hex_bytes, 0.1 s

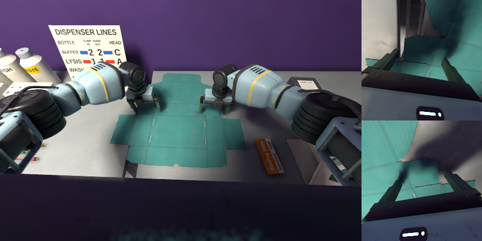R 153 576 450, -5 100 1, 100 5 -5, 110. L -161 573 460, 10 100 -1, 99 -10 -5, 110. Base. Head 2 56. Camera 591, 0 83 56, 100 0 0

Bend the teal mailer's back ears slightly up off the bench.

7FE7D97F98008008000007F6834807800800800000800800800800800
